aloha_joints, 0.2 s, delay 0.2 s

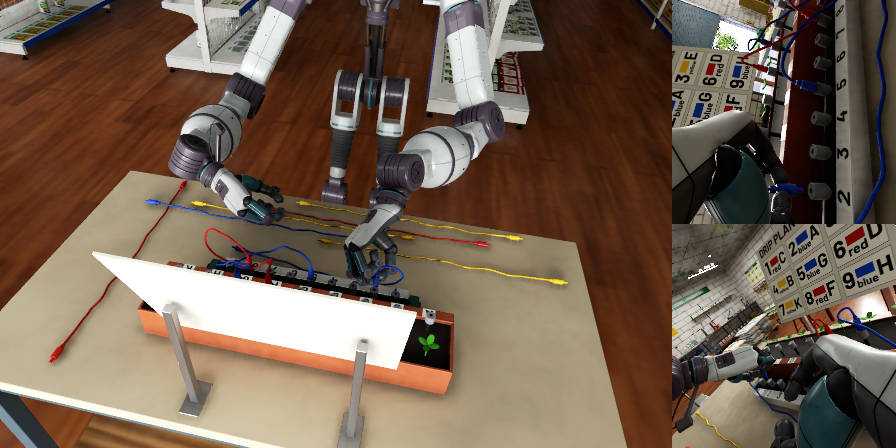R joints 43 19 -13 73 87 -71 6, 771 -90 149, -31 85 -42, 94 34 0, 12, tips 24 35 133, 26 82 136, 8 54 93. L joints 49 20 -35 80 14 -50 -23, 902 154 90, 52 38 -76, -68 72 -11, 1, tips 23 -39 133, 28 -65 135, 8 -55 79. Torso joints 553. Base. Camera 1590 176 861, -74 -13 -66, -20 98 4
[0.860, 0.353, -0.612, 1.402, 0.248, -0.873, -0.410, 0.01, 0.023, -0.039, 0.133, 0.028, -0.065, 0.135, 0.008, -0.055, 0.079, 0.759, 0.327, -0.220, 1.267, 1.516, -1.233, 0.103, 0.10, 0.024, 0.035, 0.133, 0.026, 0.082, 0.136, 0.008, 0.054, 0.093, 0.553, 0.000, 0.000, 0.000]

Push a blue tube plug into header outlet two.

[0.860, 0.353, -0.612, 1.402, 0.248, -0.874, -0.410, 0.00, 0.026, -0.055, 0.126, 0.031, -0.051, 0.127, 0.008, -0.055, 0.079, 0.759, 0.327, -0.220, 1.268, 1.516, -1.233, 0.103, 0.11, 0.024, 0.034, 0.133, 0.026, 0.082, 0.135, 0.008, 0.054, 0.093, 0.553, 0.000, 0.000, 0.000]
